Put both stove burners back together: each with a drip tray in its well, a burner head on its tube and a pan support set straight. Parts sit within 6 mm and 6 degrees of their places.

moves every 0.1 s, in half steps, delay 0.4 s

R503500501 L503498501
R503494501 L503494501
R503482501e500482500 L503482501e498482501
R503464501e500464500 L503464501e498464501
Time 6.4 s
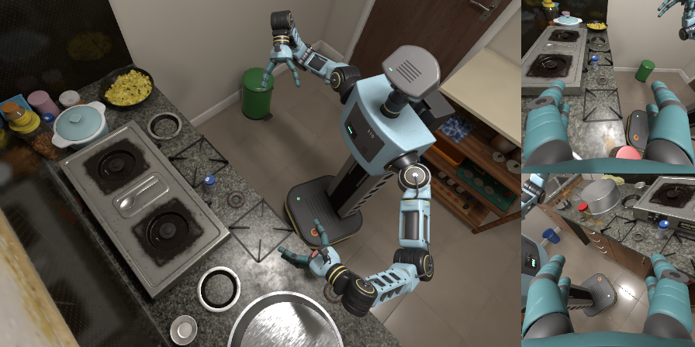C563 R532703452504560420404525514112t519434631i519566631m481566631r481434631e566733522 L543707305450547573579490560112t519566631i519434631m481434631r481566631e632719291

R503446501e498446501 L503446501e496450501
R503436501e497436503 L503436501e494444500
R503438501e497438503 L503438501e494446500
R503448501e501448502 L503448501e496450501
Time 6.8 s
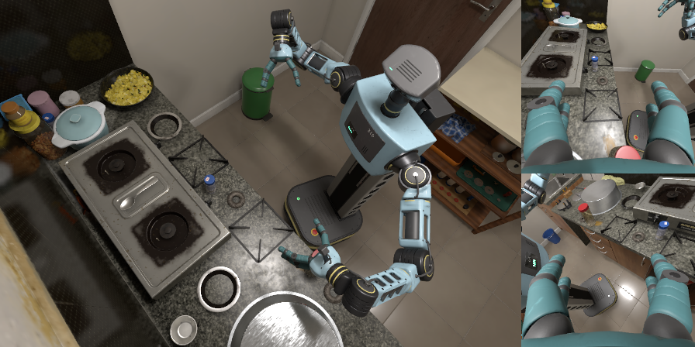C563 R532700452504560420404525514112t519434631i519566631m481566631r481434631e566730522 L543704305451547573579490560112t519566631i519434631m481434631r481566631e632716291

R503452501e500450500 L503450501e498452501
R502452499e500452500 L503452501e498452501
R503460501e501460497 L503460501e502454499
R503476501e503476497 L503476501e504468501
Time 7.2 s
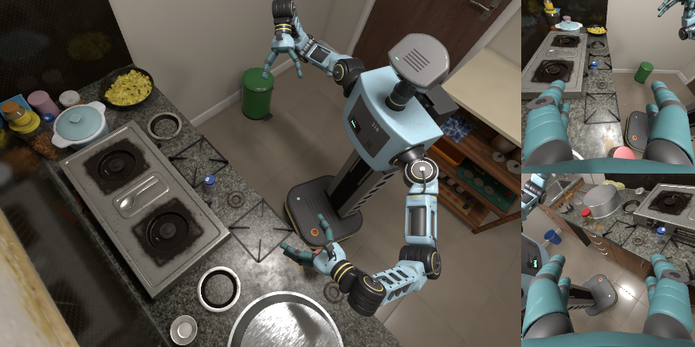C563 R533690452504560420404525514112t519434631i519566631m481566631r481434631e565719523 L544694305451547573579490560112t519566631i519434631m481434631r481566631e631707291

hold
hold
hold
hold
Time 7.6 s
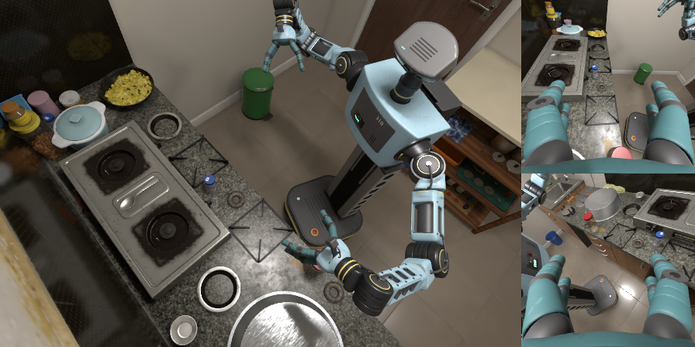C563 R533683452504560420404525514112t519434631i519566631m481566631r481434631e565713523 L543687305450547573579490560112t519566631i519434631m481434631r481566631e632700291

B502496502
B507490506
B513482511
B518474515
B522466519
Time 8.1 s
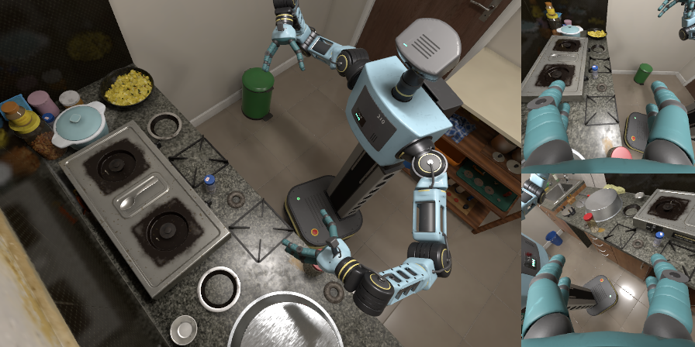C563 R532683452504560420404525514112t519434631i519566631m481566631r481434631e565712522 L543687305450547573579490560112t519566631i519434631m481434631r481566631e632699291

B526461523
B530456526
B534451529
B536448531
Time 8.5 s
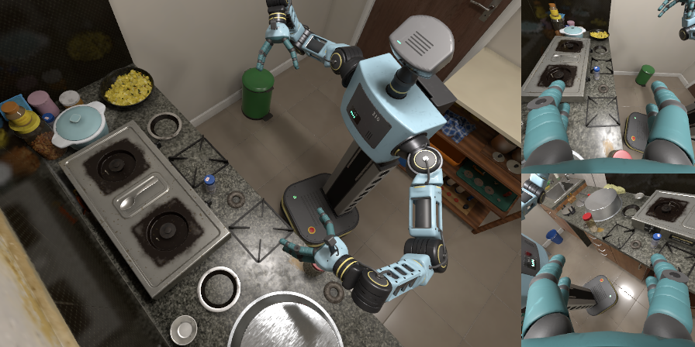C563 R523682454507560421404525510112t519434631i519566631m481566631r481434631e550712526 L539687307448547571577490563112t519566631i519434631m481434631r481566631e626699298

B538446532
B539445533
B539445533
B537446532
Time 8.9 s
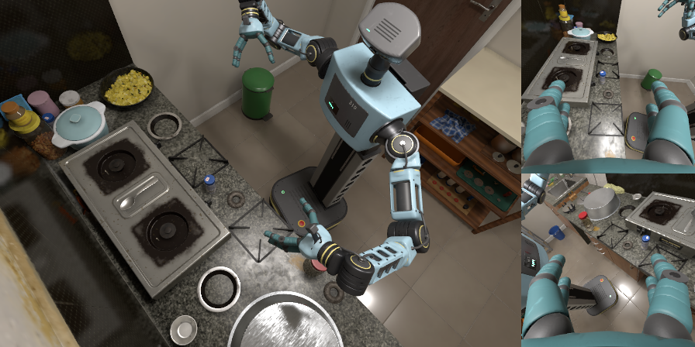C563 R499682458514560421403525502112t519434631i519566631m481566631r481434631e519712532 L528687313442547567571490569112t519566631i519434631m481434631r481566631e616699312

B536448531
B534451530
B531455527
B527460523
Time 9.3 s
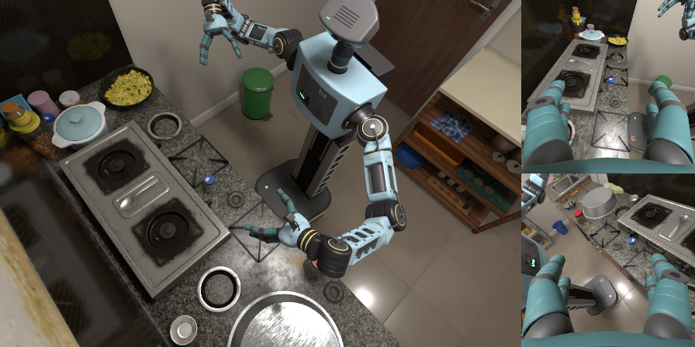C563 R473683459521560423403525494112t519434631i519566631m481566631r481434631e492712535 L515687318436547561565490575112t519566631i519434631m481434631r481566631e605699322

B522466520
B518473516
B513481511
B508488507
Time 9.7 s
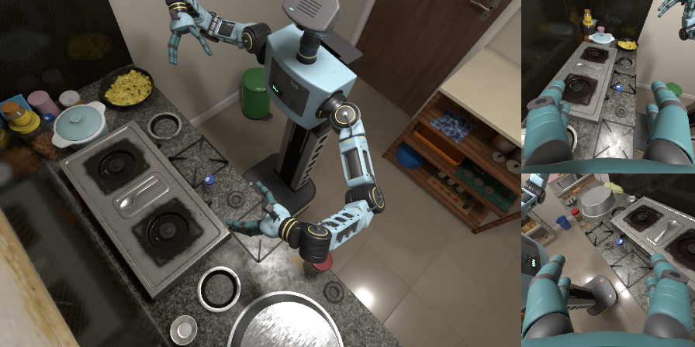C563 R448683459528560425404525485112t519434631i519566631m481566631r481434631e459712536 L502687322431547555558490581112t519566631i519434631m481434631r481566631e592698334

L508500498
hold
hold
hold
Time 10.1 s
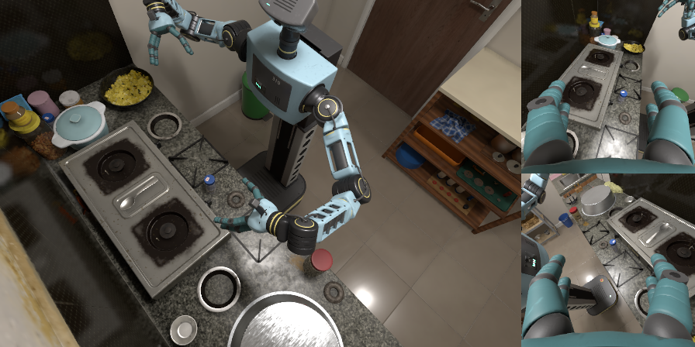C563 R433683458532560426405525480112t519434631i519566631m481566631r481434631e441712535 L495687324428547551554490584112t519566631i519434631m481434631r481566631e584698340

hold
hold
hold
hold
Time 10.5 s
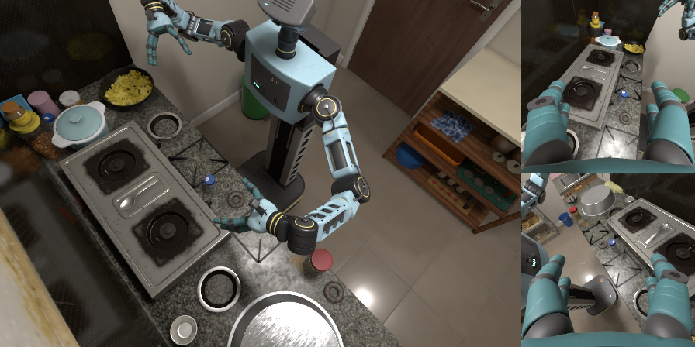C563 R433682457532560427405525480112t519434631i519566631m481566631r481434631e440712535 L495687323428547551553490584112t519566631i519434631m481434631r481566631e583698341

hold
hold
hold
hold
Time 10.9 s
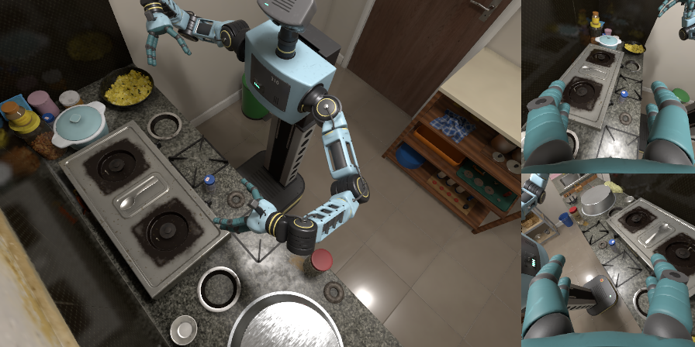C563 R433683457532560427405525480112t519434631i519566631m481566631r481434631e439712535 L494687323428547551553490584112t519566631i519434631m481434631r481566631e583698341

hold
R506498498499500496500
R513496487496502487500
R521492474491504471500e505508503
R528486462485506454500e509512503
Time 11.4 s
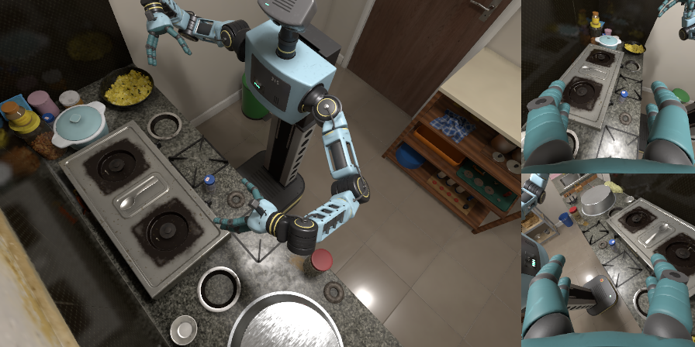C563 R433683457532560427405525480112t519434631i519566631m481566631r481434631e439712535 L495687323428547551553490584112t519566631i519434631m481434631r481566631e583698341

R535478451481508435500e514518506
R537466444479510414500e518524505
R532456442480512393500e523530507
R517448442482514371500e528530508
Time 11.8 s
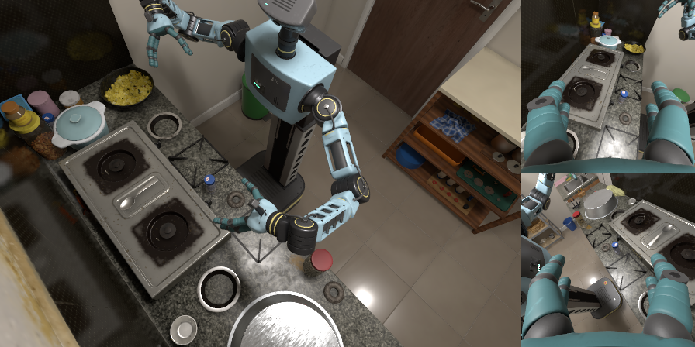C563 R434682455535556425407532480112t519434631i519566631m481566631r481434631e440712535 L495687323428547551553490584112t519566631i519434631m481434631r481566631e583699341

R492446444485516349500e535536512
R458452448489518329500e542538514
R419474457494516311500e549538516
R381512463499516294500e555534520
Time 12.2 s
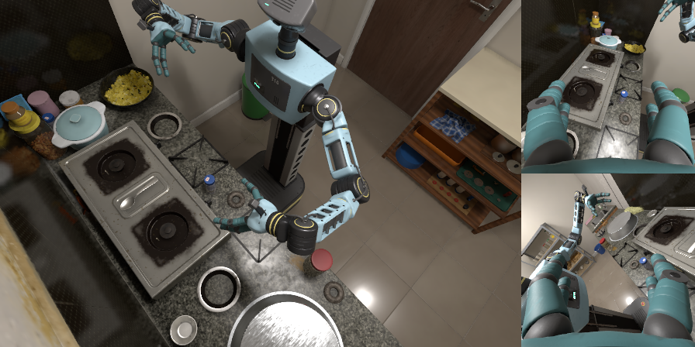C563 R441675443552520417438576479112t519434631i519566631m481566631r481434631e444717536 L495687323428547551553490584112t519566631i519434631m481434631r481566631e583698341

R352568472502516283500e560530523
R343636481503520274500
R356708496506524269500
R395772513508532270500
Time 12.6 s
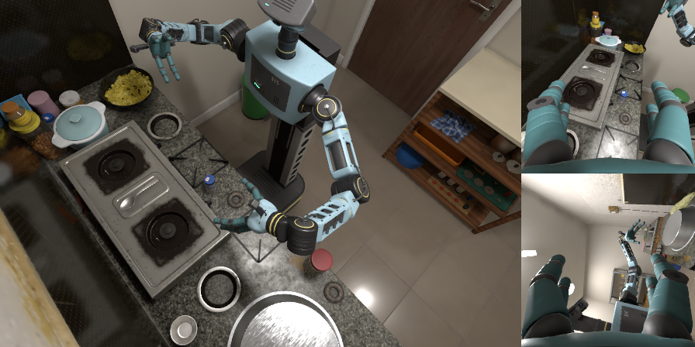C563 R432666434534465413533591476112t519434631i519566631m481566631r481434631e451723539 L495687323428547551553490584112t519566631i519434631m481434631r481566631e583698341

R445810539511542278500
R490808573518554301500
R521772605528558333500e556494524
R531712629539554368500e547492521
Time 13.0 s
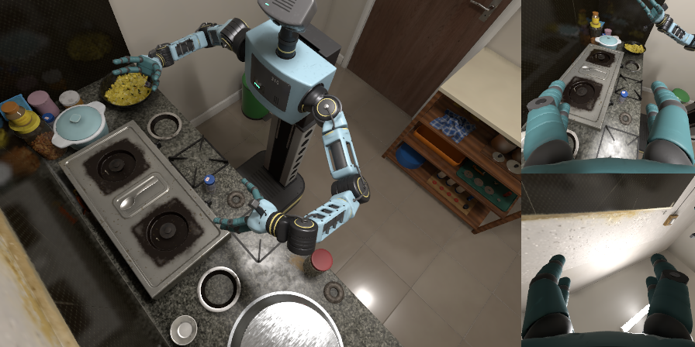C563 R407685430474461411596504471112t519434631i519566631m481566631r481434631e460726542 L495687323428547551553490584112t519566631i519434631m481434631r481566631e583698341

R531650641545544399500e540496514
R532596639546528420500e537500509
R540560626540514435500e531500505
R547536607531504446500e527498504
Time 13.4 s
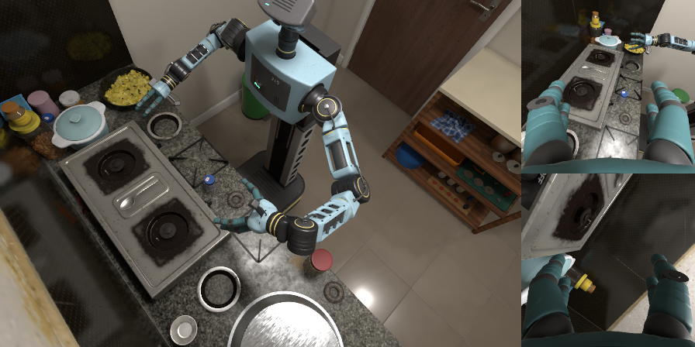C563 R401745444440538429515419444112t519434631i519566631m481566631r481434631e475727548 L495687323428547551553490584112t519566631i519434631m481434631r481566631e583698341

R548520585523500455500e520498504
R544508566516498465500e514498504
R533502544511496475500e507498502
R519498527506496486500e503500501
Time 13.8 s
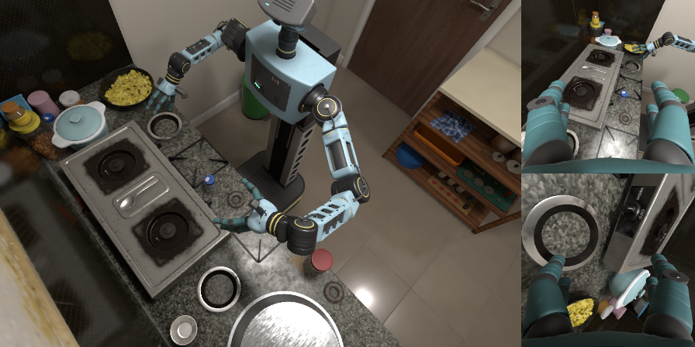C563 R407763468460579453468440426112t519434631i519566631m481566631r481434631e482727550 L495687323428547551553490584112t519566631i519434631m481434631r481566631e583698341

R508498512
hold
hold
hold
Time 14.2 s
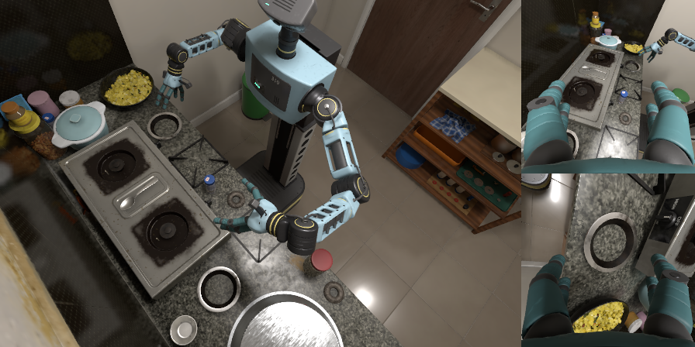C563 R415766478476589460458454422112t519434631i519566631m481566631r481434631e485726550 L495687323428547551553490584112t519566631i519434631m481434631r481566631e583699341

hold
R501498502
hold
R501498504
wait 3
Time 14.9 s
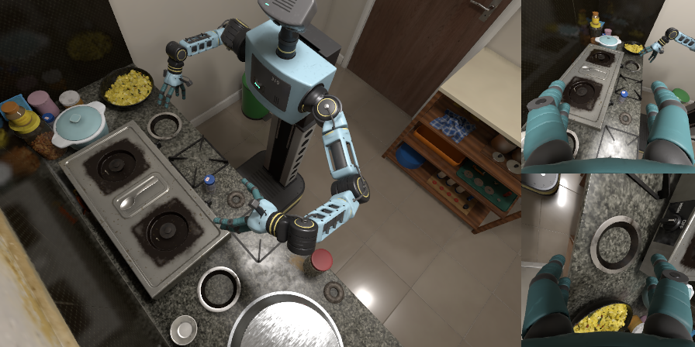C563 R416765480479590461458456420112t519434631i519566631m481566631r481434631e485726551 L495687323428547551553490584112t519566631i519434631m481434631r481566631e583699341

hold
L495496504504498501500
L482488508512494505500
L463478514526486509500
L443464520542480512500
L428450525559476515500
L416436527579474517500
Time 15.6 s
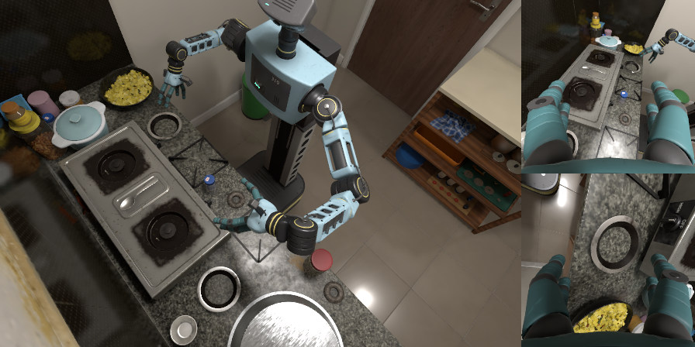C563 R416765480479590461458456420112t519434631i519566631m481566631r481434631e485726551 L494686323428546551553489584112t519566631i519434631m481434631r481566631e582699341

L413422524598472519500
L415412517619472518500e477538507
L423406504640478518500
L434410483661486518500
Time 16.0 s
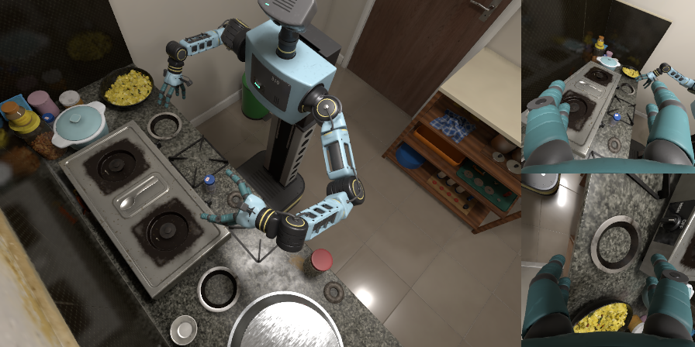C563 R416765480479590461458456420112t519434631i519566631m481566631r481434631e485726551 L481678327418522552543464583112t519566631i519434631m481434631r481566631e578703341

L447426458680494518500
L458452436693504518500
L467490418704512521500
L474534407711518523500
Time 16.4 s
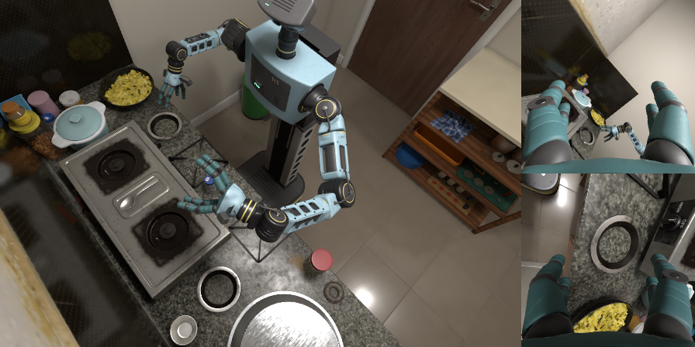C563 R416765480479590461458456420112t519434631i519566631m481566631r481434631e485726551 L468663329411481541539421547112t519566631i519434631m481434631r481566631e575707342

L480586406715520528500e467568540
L484638411713514528500e472564543
L493686420710502525500e481556540
L507736431702490515500e495540531
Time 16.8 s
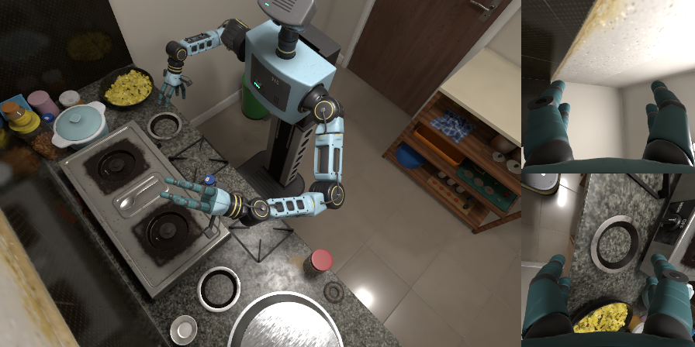C563 R416765480479590461458456420112t519434631i519566631m481566631r481434631e485726551 L459655314416446489546441434112t519566631i519434631m481434631r481566631e568719347

L530780444693476499500e512526519
R502498499 L566806456677462481500e527508506
L602796471655456465500e538492494
L630756486629454458500e544480486
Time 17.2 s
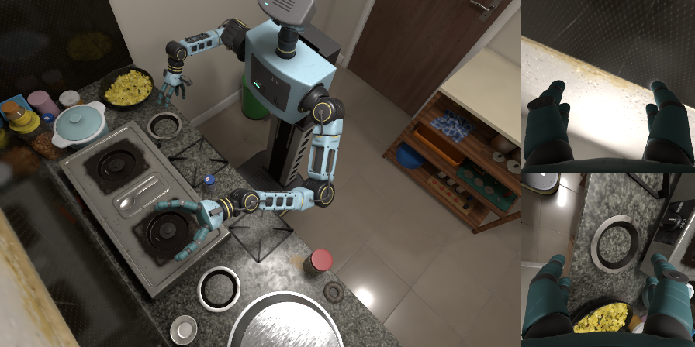C563 R416765480479590461458456421112t519434631i519566631m481566631r481434631e485726551 L457686297421484441543554428112t519566631i519434631m481434631r481566631e565729353

L640702497606458458500e541474483
L633650503584464460500e534474483
L614606508564472469500e527476485
L587568508545478477500e520482489
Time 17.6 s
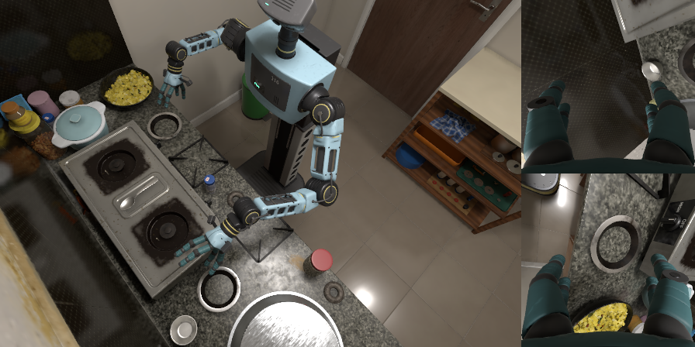C563 R416765480479590461458456421112t519434631i519566631m481566631r481434631e485726551 L469734291436549441559581505112t519566631i519434631m481434631r481566631e570731354

L556538505529486485500e510486493
L528516503
hold
hold
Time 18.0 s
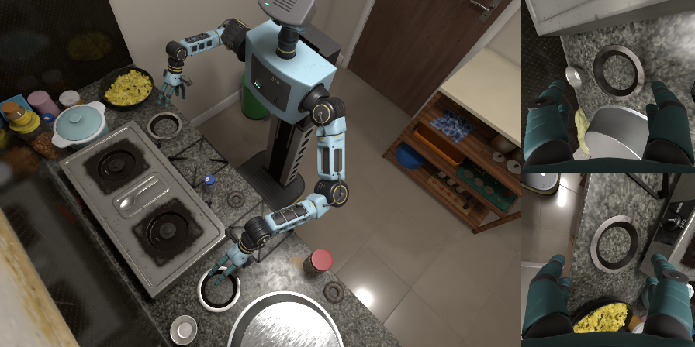C563 R416765480479590461458456421112t519434631i519566631m481566631r481434631e485726551 L494763292463587466567550555112t519566631i519434631m481434631r481566631e578726352

hold
hold
L503498501
hold
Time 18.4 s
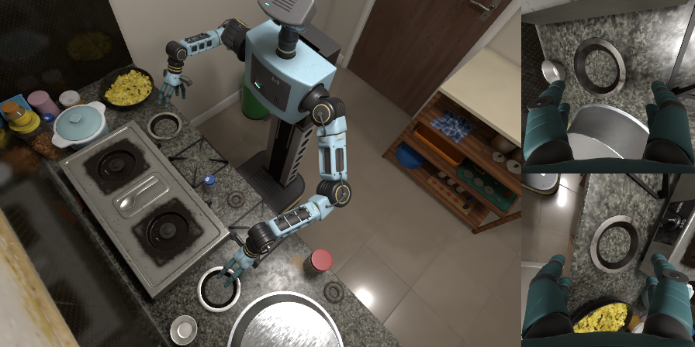C563 R416765480479590461458456421112t519434631i519566631m481566631r481434631e485726551 L497766293467590471567544560112t519566631i519434631m481434631r481566631e579725351

L503496501
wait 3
R500514500t500504500i500495500m500495500r500505500 L500514500t500495500i500505500m500505500r500495500
R497528499t500512500i500488500m500488500r500512500 L498530501t500488500i500512500m500512500r500488500
R496544495t500512500r500512500 L496546499t500488500i500512500m500512500r500488500
R494554496t500511500i500489500m500489500r500511500 L493554498t500489500i500511500m500511500r500489500
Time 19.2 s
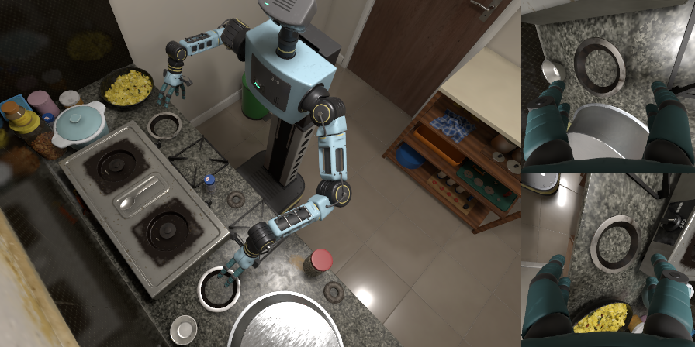C563 R416765480479590461458456421112t519434631i519566631m481566631r481434631e485726551 L497765293467590471567544560112t519566631i519434631m481434631r481566631e579725351

R494562494t500511500i500489500m500489500r500511500 L494560496t500489500i500511500m500511500r500489500
R494564494t500511500i500489500m500489500r500511500 L493562498t500489500i500511500m500511500r500489500
R494560494t500511500i500489500m500489500r500511500 L495560497t500489500i500511500m500511500r500489500
R496554495t500511500i500489500m500489500r500511500 L495554497t500489500i500511500m500511500r500489500
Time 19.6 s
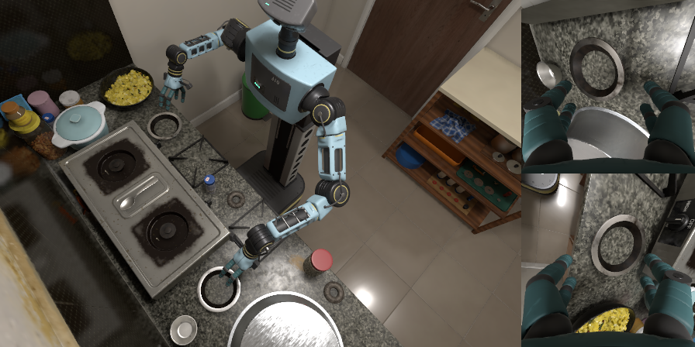C563 R415771479479590461458456421094t519445631i519555631m481556631r481445631e485727550 L497771293468590471567544560094t519555631i519445631m481445631r481555631e578726352

R497544497t500511500i500489500m500489500r500511500 L497546497t500489500i500511500m500511500r500489500
R499536496t500511500i500489500m500489500r500511500 L497538499t500489500i500511500m500511500r500489500
R499528498t500512500i500489500m500488500r500512500 L499528498t500488500i500512500m500512500r500488500
R501520497t500512500i500488500m500488500r500512500 L500520500t500489500i500512500m500512500r500488500
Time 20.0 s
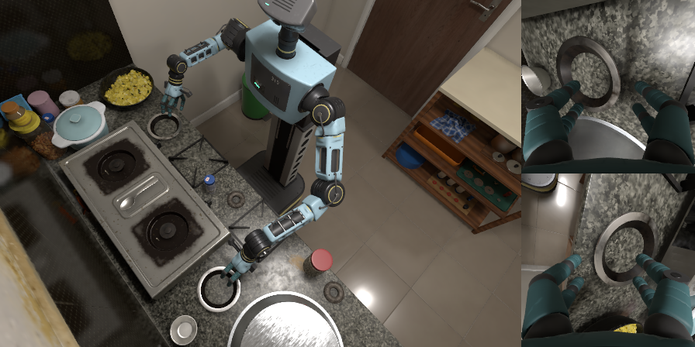C563 R414782478480590461458456420070t519458631i519544632m481544631r481456631e484729548 L495782292468590471567544560069t519542631i519456631m481456631r481544631e575729354

R500512500t500506500i500489500m500489500r500511500 L500510500t500494500i500511500m500511500r500489500
Rt500504499i500494499m500494499r500506499 Lt500496500i500506500m500506500r500495500
Rt500503499i500496499m500496499r500504499 Lt500496499i500505499m500505499r500496499
Rt500502500r500502500 Lt500491498i500511497m500511497r500490497
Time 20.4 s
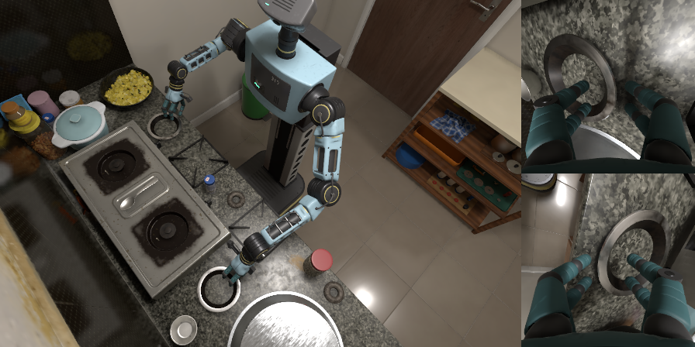C563 R413789477479590461458456420040t519474632i519530632m481530632r481471632e483731547 L494789291468590471567544560040t519526632i519470632m481470632r481529631e572731355

Ri500498500r500501500 Lt500491497i500513496m500513496r500487496
R503498501t500504500i500495500m500496500r500504500 Lt500496500i500504500m500504500r500496500
R502500499t500505500m500496500r500505500 L500500500t500498502i500502502m500502502r500499502
R501502497t500505500i500495500m500496500r500505500 L497502499t500499502i500500502m500500502r500500502
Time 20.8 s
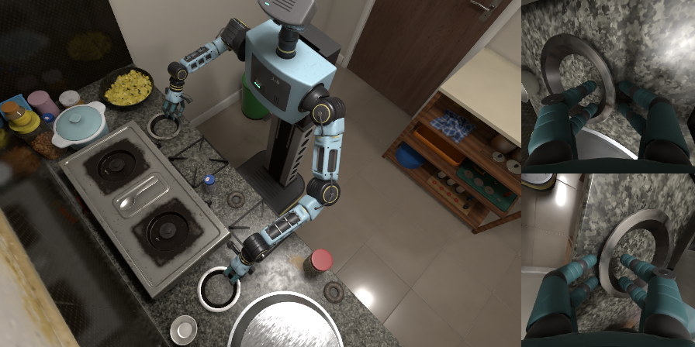C563 R413790477479590461458456421029t519478631i519523631m481523631r481477631e483731546 L494790291468590471567544560028t519522631i519477631m481477631r481523631e571731355

R499502496t500505500i500495500m500496500r500505500 L494504496t500497501i500502501m500503501
R498502494t500505500i500495500m500496500r500505500 L494502496t500495500i500505500m500505500r500496500
R498502494t500505500i500495500m500496500r500505500 L495502497500498500500t500494500m500505500r500496500
R498504494t500505500i500495500m500496500r500505500 L497502497t500499500i500505500m500499500
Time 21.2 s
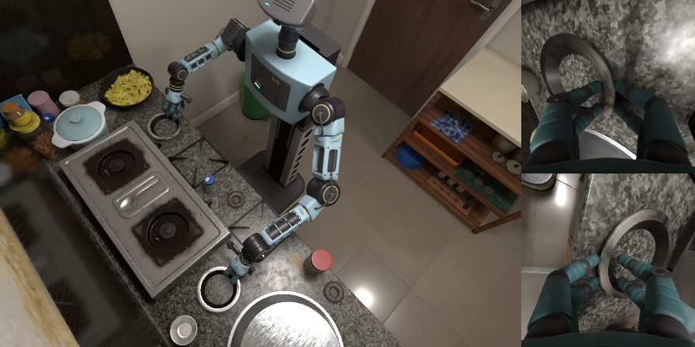C563 R413790477479590461458456421021t519482631i519519631m481520631r481481631e483731546 L494790291467590471567544560015t519515631i519485631m481485631r481516630e571731355

R499502496499500498500t500505500i500495500m500496500r500505500 L497502497t500493497i500509496m500509496r500492497
Rt500500499i500501500m500496500r500505500 Lt500482490i500527485m500527485r500475486
R502490499494500502500t500502499i500498499m500499500r500501499 L500494500497500503500t500471481i500539470m500540470r500462472
R503476501489500506500t500513494i500480491m500482492r500518491 L503480501492500509500t500470480i500541467m500541467r500460468
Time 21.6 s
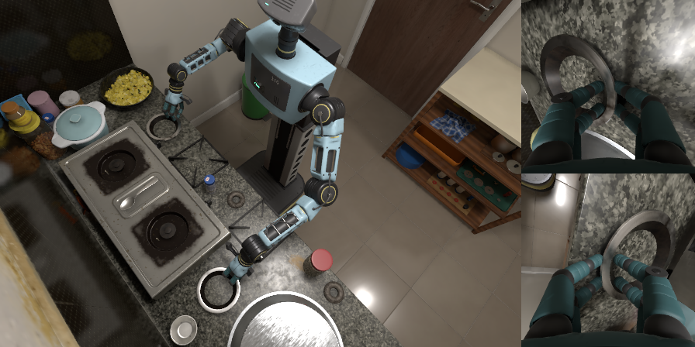C563 R413791476479590461458456420011t519487631i519514631m481516631r481486631e483732546 L493791290468590470567544560008t519512632i519487631m481487631r481513631e569731355

R504458505480500511500t500525486i500464477m500467479r500533477 L508466504487500513500m500539468
R504442507475500514500t500530480i500457466m500458467r500541466 L511456507487500517500t500474483i500535473m500535474r500463470
R505426509473502515500i500462469m500463471r500538469 L510444505481500521500i500534474m500533475r500464471
R503412503473504515500t500524484i500463470r500535472 L504428507478500524500
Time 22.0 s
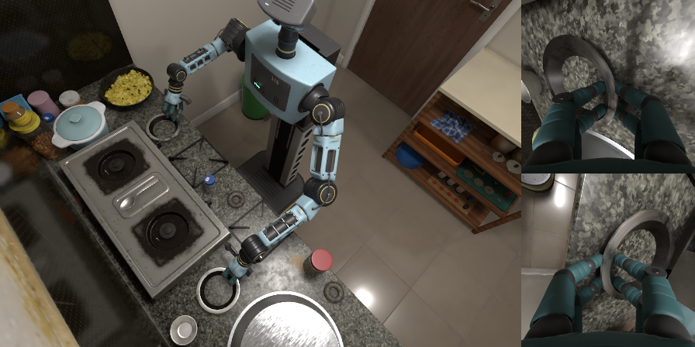C563 R412790475479589459458455421009t519489631i519514631m481514631r481488631e482732546 L492790289466589469566546560001t519509629i519492629m481492629r481509629e569731355

R496398489482508510500 L493412517485504518500
R488392470491510505500 L479402526492506509500
R476398445498512501500 L460406538499506503500
R465412423500514500500 L443420552501508497500
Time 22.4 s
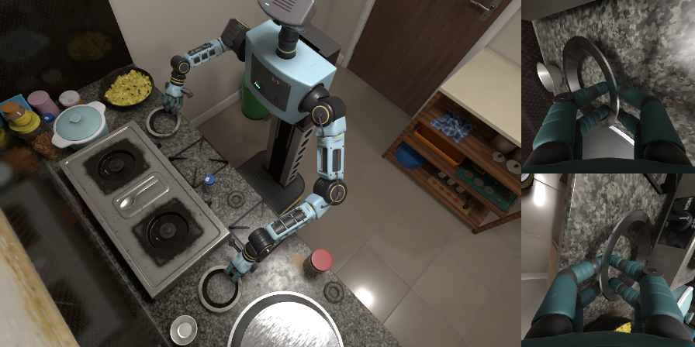C563 R413779476472580447462440429000t519495628i519507629m481508628r481495628e490730548 L493781290457581460559559555000t519507628i519494627m481495627r481508629e578732356

R457430407502514499500 L432434564501508497500
R454446397502514499500 L426444570501508497500
R453462391501514497500 L423454573502508499500
R451472388499514498500 L421460576502508499500r500464470
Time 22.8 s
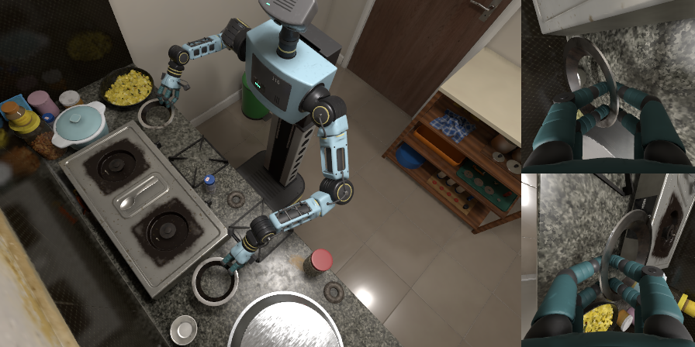C563 R410761469467577445459436435000t519495628i519507629m481507628r481495628e488730548 L489765295451576457557565550000t519507628i519494628m481495627r481508629e583730355

R451482388500514500500 L420470578502508499500
R451492388500514500500e406510396 L418476579501508497500
R451500386502512499500e427522378 L418484579503508497500
R452506383502512499500 L418490579504508499500
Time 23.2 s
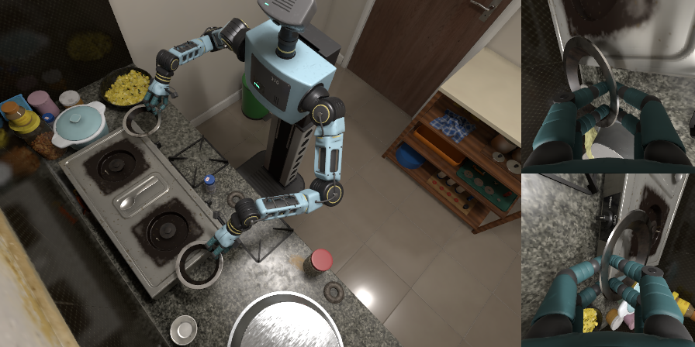C563 R400752448463578450452438438000t519495628i519507629m481507628r481495628e459730538 L473755309450577461561563547000t519507628i519494628m481495627r481508629e571731354

R456510384500512500500 L421498576502508499500
R460516389500510500500 L430506569502506499500
R468520405500508500500 L443514558502506499500
R473522423500508500500 L456522546i500534474m500533475r500463469
